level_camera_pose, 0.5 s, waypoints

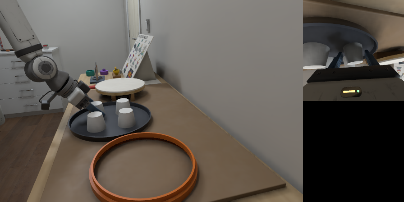R -202 276 642, 54 75 38, -50 -8 86, 70. Camera 316, -1 36 93, 100 3 0
R450569410554575538450492586070

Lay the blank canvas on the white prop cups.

R448555413552578533447499585073
